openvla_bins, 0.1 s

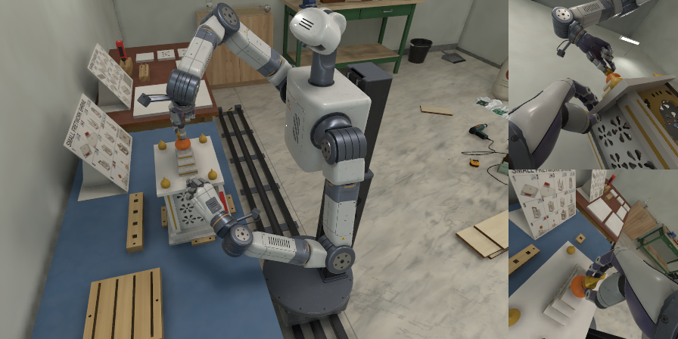R -228 -115 1013, 2 78 63, -37 -58 72, 19, tips 14 29 124, 24 63 126, 6 62 125, -10 43 56, -22 42 51. L -188 56 993, -67 -22 71, 20 87 46, 7, tips 16 -39 124, 24 -61 125, 8 -61 124, -10 -43 56, -22 -42 51. Base. Camera 895, -1 -78 -63

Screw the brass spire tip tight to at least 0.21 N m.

128 128 128 128 128 128 18 126 120 130 129 134 130 128 131 129 128 128 128 128 128 128 128 128 128 128 128 128 0 128 128 128 128 128 128 128 128 128 128 128 128 128 128 128 128 128 128
